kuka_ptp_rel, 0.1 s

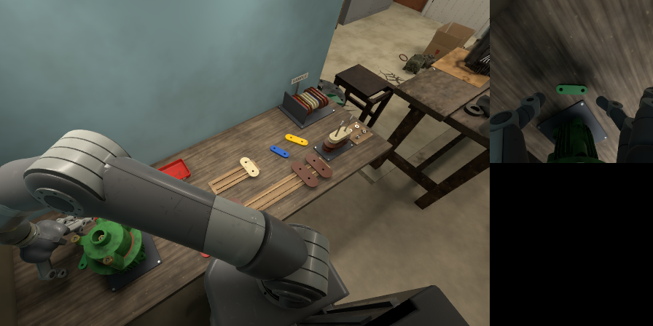R joints -53 54 12 75 -30 61 77, 398 571 82, 1 -1 -100, 90 -43 2, 94, tips 0 -60 176, 30 124 158, 0 57 178, -30 123 159. Torso joints 794. Base. Head -23 55. Camera 7 129 853, 53 -22 -82, -39 -92 0

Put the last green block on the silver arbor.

PTP_REL {A1 -0.06, A2 0.54, A3 -0.08, A4 -0.14, A5 0.07, A6 -0.48, A7 0.19}
GRIP(94.0)
